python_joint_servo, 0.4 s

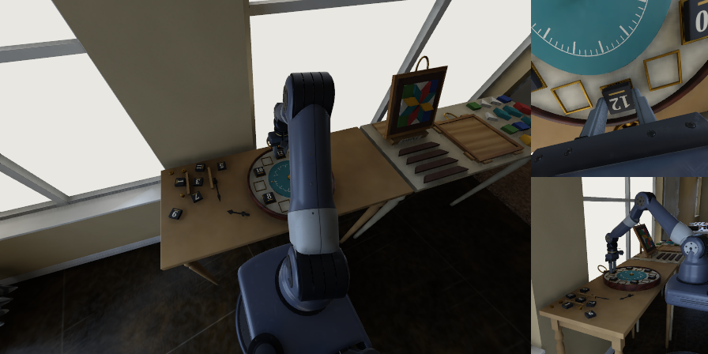R joints 14 58 68 1 54 -14, 593 -128 49, 1 1 -100, 1 100 1, 39. Torso joints 516. Base. Camera 10 131 734, 56 -18 -81, -30 -95 0
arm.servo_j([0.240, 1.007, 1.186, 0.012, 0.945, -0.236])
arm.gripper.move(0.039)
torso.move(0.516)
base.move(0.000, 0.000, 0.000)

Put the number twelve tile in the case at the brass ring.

arm.servo_j([0.238, 1.009, 1.189, 0.009, 0.938, -0.233])
arm.gripper.move(0.049)
